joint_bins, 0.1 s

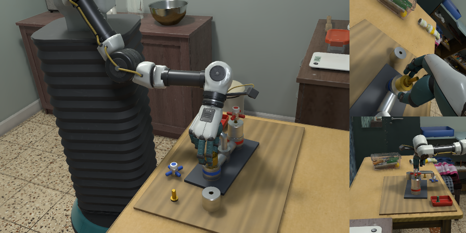R joints 26 14 63 -24 -96 100, 454 -455 90, 0 0 -100, -31 -95 0, 42, tips 15 18 125, 24 75 125, 6 75 126, -10 40 58, -22 40 53. Torso joints 410. Base. Camera 512 -1253 682, -16 85 -50, 99 15 -7

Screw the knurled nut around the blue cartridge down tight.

115 132 145 136 145 98 112 128 128 128 128 128 128 128 128 128 128 128 128 129 127 129 128 128 128 128
